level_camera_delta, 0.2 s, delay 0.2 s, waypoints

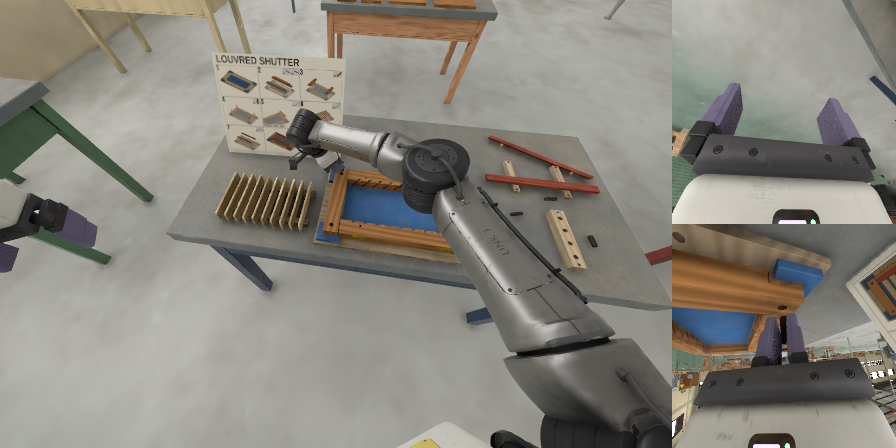R 4 512 507, 46 87 18, -36 0 93, 11. L -423 297 136, 0 100 0, 93 0 36, 94. Base. Head -21 60. Camera 587, 0 87 50, 100 0 0

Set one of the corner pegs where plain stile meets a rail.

R500512499500500500496 L500500500 B500500500 E500500
